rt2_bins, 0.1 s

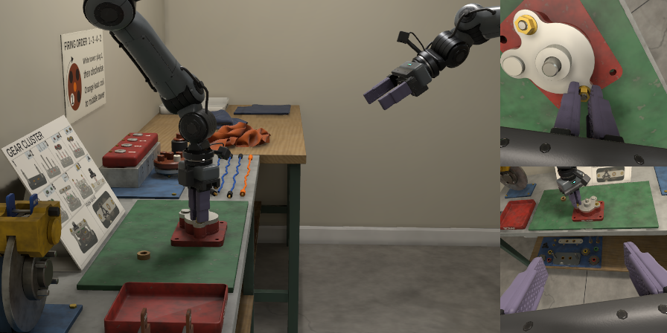R 408 -22 328, -19 81 -55, 98 22 -2, 94. L 282 388 78, 0 0 -100, -73 -69 0, 14. Camera -1254 200 566, 97 5 -23, 5 -100 0

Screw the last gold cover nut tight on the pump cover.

0 128 128 128 128 128 128 0 128 128 128 128 128 128 190
